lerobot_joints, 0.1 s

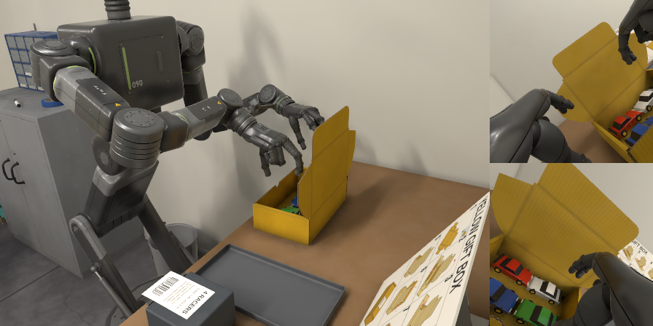R joints 70 10 -94 105 15 -92 94, 459 62 945, 29 1 -96, 96 3 29, 79, tips 15 0 124, 23 94 125, 6 94 125, -10 40 66, -22 39 59. L joints -10 13 21 123 57 -51 -36, 431 283 948, 58 -21 -79, -75 26 -61, 82, tips 15 -1 126, 24 -97 127, 6 -97 125, -10 -40 65, -21 -39 59. Torso joints 357. Base. Camera 928 -730 1390, -54 73 -41, 82 58 -5
{"right_j1.pos": 69.6, "right_j2.pos": 10.2, "right_j3.pos": -94.1, "right_j4.pos": 104.9, "right_j5.pos": 14.7, "right_j6.pos": -91.8, "right_j7.pos": 93.9, "right_grip.pos": 82, "right_thumb_x.pos": 15.1, "right_thumb_y.pos": 0.0, "right_thumb_z.pos": 124.3, "right_index_x.pos": 23.5, "right_index_y.pos": 93.8, "right_index_z.pos": 125.1, "right_middle_x.pos": 6.2, "right_middle_y.pos": 93.8, "right_middle_z.pos": 124.6, "right_ring_x.pos": -9.7, "right_ring_y.pos": 40.0, "right_ring_z.pos": 65.7, "right_little_x.pos": -21.5, "right_little_y.pos": 39.4, "right_little_z.pos": 59.3, "left_j1.pos": -10.0, "left_j2.pos": 12.7, "left_j3.pos": 21.5, "left_j4.pos": 122.7, "left_j5.pos": 57.1, "left_j6.pos": -51.4, "left_j7.pos": -36.0, "left_grip.pos": 85, "left_thumb_x.pos": 15.3, "left_thumb_y.pos": -0.5, "left_thumb_z.pos": 125.9, "left_index_x.pos": 23.8, "left_index_y.pos": -97.5, "left_index_z.pos": 126.9, "left_middle_x.pos": 6.3, "left_middle_y.pos": -97.5, "left_middle_z.pos": 125.2, "left_ring_x.pos": -9.9, "left_ring_y.pos": -40.1, "left_ring_z.pos": 65.2, "left_little_x.pos": -21.1, "left_little_y.pos": -39.4, "left_little_z.pos": 58.7, "t1.pos": 356.6, "forward.pos": 0.0, "left.pos": 0.0, "turn_left.pos": 0.0}

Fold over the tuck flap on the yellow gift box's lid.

{"right_j1.pos": 70.7, "right_j2.pos": 9.2, "right_j3.pos": -98.9, "right_j4.pos": 108.7, "right_j5.pos": 4.7, "right_j6.pos": -96.7, "right_j7.pos": 98.9, "right_grip.pos": 83, "right_thumb_x.pos": 15.2, "right_thumb_y.pos": -0.7, "right_thumb_z.pos": 124.3, "right_index_x.pos": 23.4, "right_index_y.pos": 94.2, "right_index_z.pos": 125.0, "right_middle_x.pos": 6.2, "right_middle_y.pos": 94.8, "right_middle_z.pos": 125.6, "right_ring_x.pos": -9.7, "right_ring_y.pos": 40.0, "right_ring_z.pos": 65.8, "right_little_x.pos": -21.0, "right_little_y.pos": 39.6, "right_little_z.pos": 58.5, "left_j1.pos": -11.5, "left_j2.pos": 12.5, "left_j3.pos": 15.1, "left_j4.pos": 118.7, "left_j5.pos": 69.6, "left_j6.pos": -37.2, "left_j7.pos": -49.2, "left_grip.pos": 87, "left_thumb_x.pos": 15.3, "left_thumb_y.pos": 1.5, "left_thumb_z.pos": 123.9, "left_index_x.pos": 23.8, "left_index_y.pos": -96.5, "left_index_z.pos": 124.9, "left_middle_x.pos": 6.3, "left_middle_y.pos": -94.0, "left_middle_z.pos": 125.2, "left_ring_x.pos": -9.7, "left_ring_y.pos": -40.1, "left_ring_z.pos": 66.6, "left_little_x.pos": -21.0, "left_little_y.pos": -38.5, "left_little_z.pos": 60.0, "t1.pos": 356.7, "forward.pos": 0.1, "left.pos": 0.0, "turn_left.pos": 0.0}
